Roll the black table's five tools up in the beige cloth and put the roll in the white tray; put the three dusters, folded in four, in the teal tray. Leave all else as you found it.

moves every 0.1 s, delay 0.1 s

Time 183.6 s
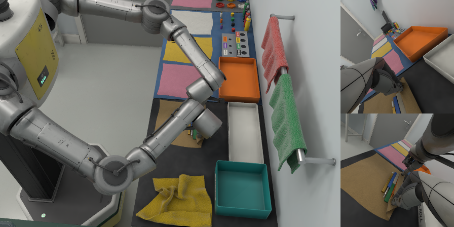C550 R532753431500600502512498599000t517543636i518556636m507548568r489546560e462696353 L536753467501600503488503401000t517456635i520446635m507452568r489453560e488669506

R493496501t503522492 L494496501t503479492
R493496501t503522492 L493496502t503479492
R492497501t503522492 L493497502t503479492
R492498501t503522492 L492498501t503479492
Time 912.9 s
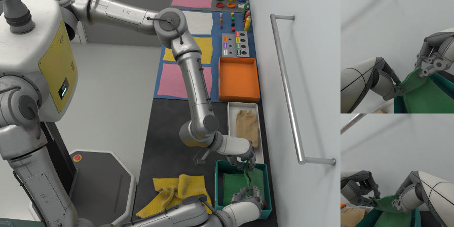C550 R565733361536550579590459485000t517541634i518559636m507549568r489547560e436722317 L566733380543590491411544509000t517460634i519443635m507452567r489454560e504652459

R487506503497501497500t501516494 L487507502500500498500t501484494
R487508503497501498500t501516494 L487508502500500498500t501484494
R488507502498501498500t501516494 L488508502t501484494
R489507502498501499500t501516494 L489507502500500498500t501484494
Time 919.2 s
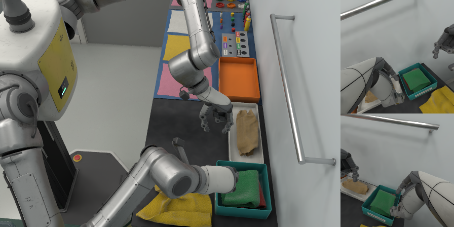C550 R538702355512590542599491491023t514523634i517579635m507547580r489543571e437701299 L539702397498597474400500509023t514477634i517422635m507453580r489457571e507627495

hold
R497500501499499500500t500499500i500501500 L498499502499500500500t500502500i500498500
R494502500497497500500t500498500 L497500502
R488506499495494498500 L496500503498500500500
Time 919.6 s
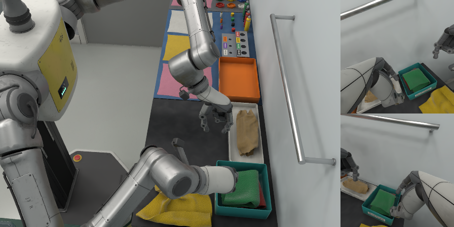C550 R537703355511591540599491494024t514522634i517580635m507547580r489543571e436701299 L539702397498596474400500509025t514478634i517420635m507453580r489457571e507627496

R482510497493492496500 L494501504496500500500
R477512496490490495500 L493501505495500500500
R475513496489488495500 L492502505495500501500
R475514495489488495500 L492502505495500501500
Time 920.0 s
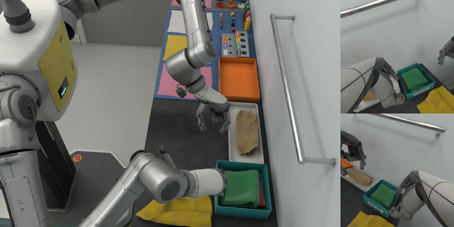C550 R530707353512594531599485507025t514521634i517580635m507547580r489543571e429700296 L537702398497595469400500509026t514478634i517420635m507453580r489457571e507628499

R475516495489488495500i499501500 L492502505495500500500
R474515495489487495500 L492502504495500500500
R474515495489487496500 L492502505496500500500
R474515496490488495500 L492502505496500501500
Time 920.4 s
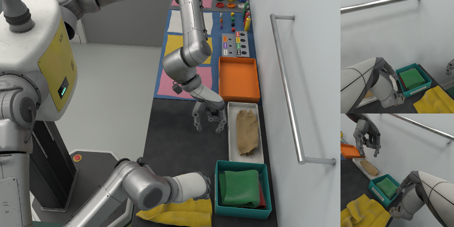C550 R518715349515597516593480530026t514521634i516581635m507547580r489543571e414698291 L534704399497592462400500509026t514479634i517420635m507453580r489457571e507630504

R473517497491488494500 L492503505495500501500
R472518499492488493500 L491503504495500500500
R471519501494488493500e464502498 L490503505496500500500
R470520502495487492500 L490503505496500500500
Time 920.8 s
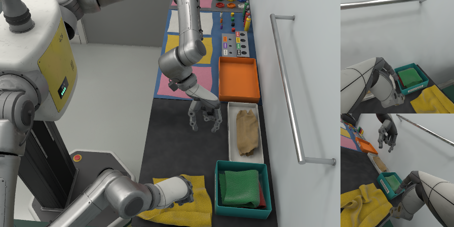C550 R507723348524597508584476548026t514521634i516581635m507547580r489543571e399697289 L530705401496590456400500508026t514479634i517420635m507453580r489457571e507633508

R469522503496487491500 L490503504496500500500
R469522503496487491500 L490503504496500501500
R469521503496488491500 L489504504496500501500
R469521504497488491500 L490504505496500500500
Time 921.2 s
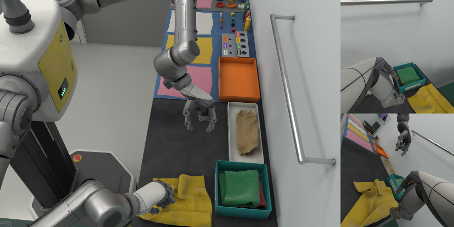C550 R495732349535593507570469565026t514521634i516581635m507547580r489543571e382695290 L526706402495587450400500509026t514479634i517420635m507453580r489457571e507636512

R469522504497487491500 L490504505496500500500
R469522503496487491500 L489504504496500500500
R470522502496488491500 L490503504496500500500
R472520503497488492500 L490503504496500501500
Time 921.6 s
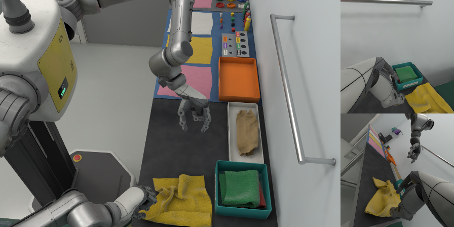C550 R482741350547588510552464578026t514521634i516581635m507547580r489543571e370685289 L522708403496584446400500509026t514479634i517420635m507453580r489457571e507640515

R475517503497489493500 L492503504497500501500
R482512502498493495500 L494502503498500500500
R490507501499496498500 L496501502
R495502501 L497500501499500500500
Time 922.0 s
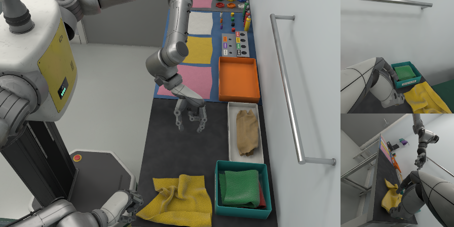C550 R475747351552584513540463584026t514521634i516581635m507547580r489543571e370675286 L520709404495582443400500508026t514479634i517420635m507453580r489457571e507643517

hold
hold
hold
R500500501t500501500i500499500
R501501501
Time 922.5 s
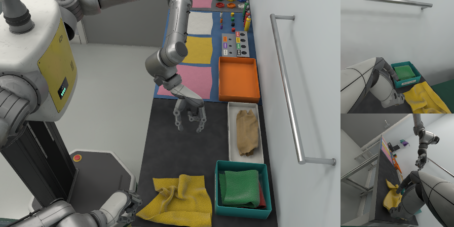C550 R475747350552585513539463584026t514521634i516581635m507547580r489543571e371674285 L520709404495582442400500508026t514479634i517420635m507453580r489457571e506643517

R503504502
R504506503
R505508502
R505509502
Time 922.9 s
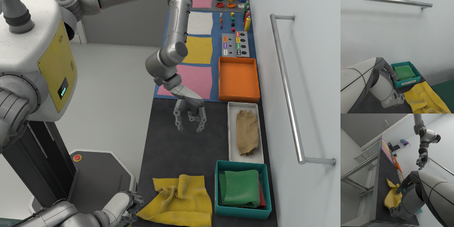C550 R476749351552585513539463584025t514522634i516580635m507547580r489543571e372677286 L520709404495582442400500508026t514479634i517420635m507453580r489457571e506643517

R506509503
R506510503
R505509502
R504507502
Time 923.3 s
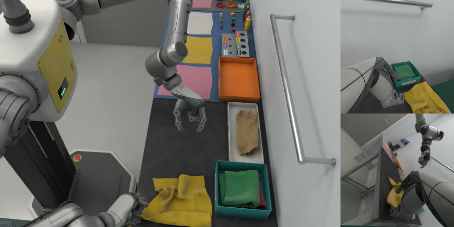C550 R479754352552585513539463584025t514522634i516580635m507547580r489543571e375683286 L520709404495582442400500508026t514479634i517420635m507453580r489457571e507643517

R503505501
R501502501
R500500501
hold
hold
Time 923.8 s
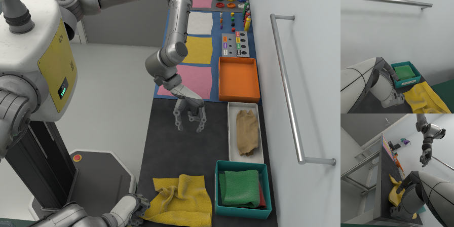C550 R481756352552585513539463584024t514523634i516580636m507547580r489543571e376684287 L520709404495582442400500508026t514479634i517420635m507453580r489457571e507643517

Rt500503500i500496500
Rt500502500i500498500
R499500501t501508499i501492499m500500499r500500499
Rt501514497i501487497m500500497r500500497
Rt501518496i502483496m500500496
Rt501513497i502487497r500500497
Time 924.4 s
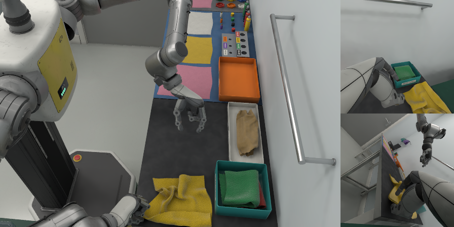C550 R481756352552585513539463584009t516533633i517569634m507546578r489543569e376684287 L520709404495582442400500508026t514479634i517420635m507453580r489457571e507643517

Rt499491502i499508502m500500502r500500503
hold
R499500501t499493503i498506503m500501504
Rt500502500i500499500
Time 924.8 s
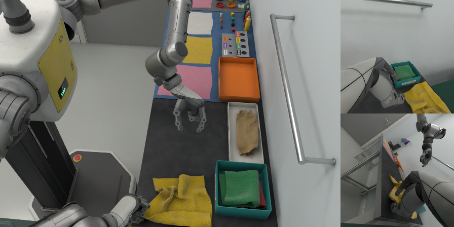C550 R480756352552585513539463584014t515529634i517573635m507547579r489543571e377684287 L520709404495582442400500508026t514479634i517420635m507453580r489457571e507643517

Rt501511498i501490498m500500499r500500497
Rt500501500i499499500m500500501r499500500
R499500501t499500500i499501500r499500500
Rt500504499i500497499m500500499r500500499
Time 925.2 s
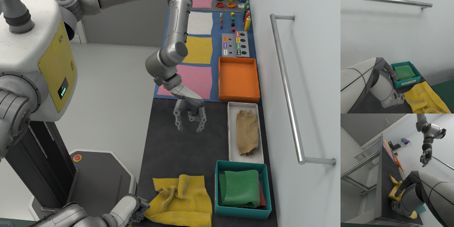C550 R480757352552585513539463584005t516535633i517568635m507547579r489543570e377684287 L520709404495582442400500508026t514479634i517420635m507453580r489457571e507643517

R499500501t500500501i500499501m500500501r501500501
Rt500502501i500499501
Rt500500501i500499501m500500501
Rt500504500i500495500
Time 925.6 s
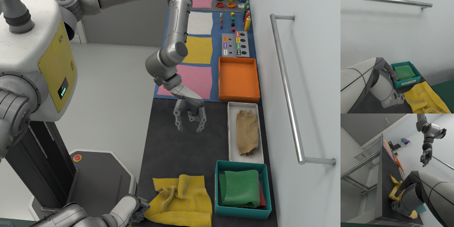C550 R480757352552585513539463584004t516536634i517567635m507547581r490543572e377685287 L520709404495582442400500508026t514479634i517420635m507453580r489457571e507643517

Rt501504500
Rt501504500i501495500
Rt501504500i501495500
Rt501504500i501495500
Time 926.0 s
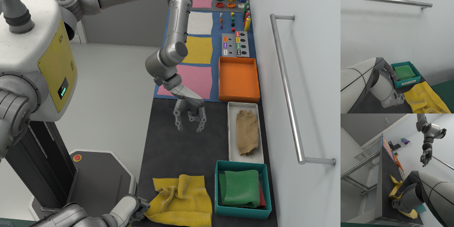C550 R480757352552585513539463584000t517541634i518561636m507547580r490543572e377685287 L520709404495582442400500508026t514479634i517420635m507453580r489457571e507643517

Ri500495500
Rt501504500i501494499
Rt501506500i501493499
Ri501493498
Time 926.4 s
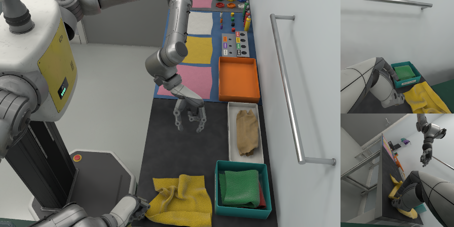C550 R480757352552585513539463584000t517541635i518559636m507547580r490543572e377684287 L520709404495582442400500508026t514479634i517420635m507453580r489457571e507643517

Rt501505498i501494498
Rt502513496i502486496m500500498r500500498
Rt502519493i503480493m500500496r500500497
Rt503522492i504478492r500500497
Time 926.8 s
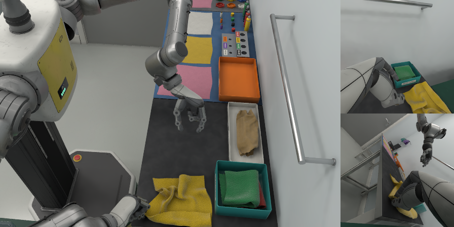C550 R480757352552585513539463584000t517542635i518558636m507547579r490543571e377684287 L520709404495582442400500508026t514479634i517420635m507453580r489457571e507643517

Rt503522492m500500497r500500497
R499500501t503522492m500500497r500500497
Rt503522492m500500497r500500497
Rt503522492m500500497r500500497
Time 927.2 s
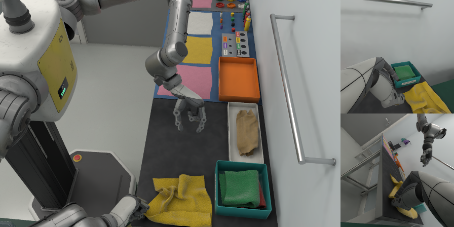C550 R480757352552585513539463584000t517541636i518556636m507547574r490543566e377685287 L520709404495582442400500508026t514479634i517420635m507453580r489457571e507643517

Rt503522492m500500497r500500497
Rt503522492m500500497r500501497
Rt503522492m500500497r500501497
Rt503522492m500501497
Rt503522492r499501498
Rt503522492m500501498
Rt503522492m500501499r499502499
Rt503522492
